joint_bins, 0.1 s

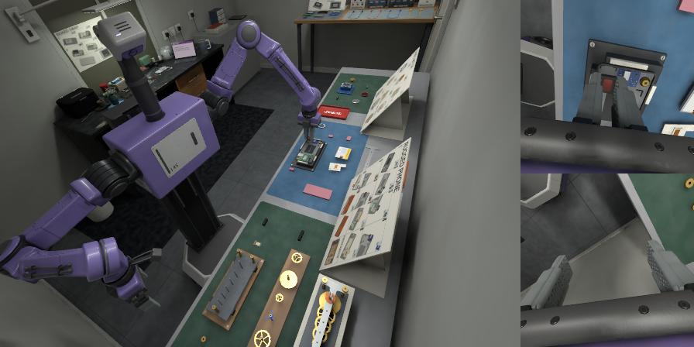R joints 148 99 43 127 43 130 -91, 368 -390 142, 0 0 -100, 97 -25 0, 94. L joints 165 38 -31 112 -23 -45 -83, 374 504 61, 0 -1 -100, 99 16 0, 17. Torso joints 712. Base. Camera 836 -328 801, -50 49 -71, 79 60 -14

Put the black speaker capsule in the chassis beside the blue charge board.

128 128 128 128 128 128 128 255 128 128 128 128 129 128 128 37 128 128 128 128
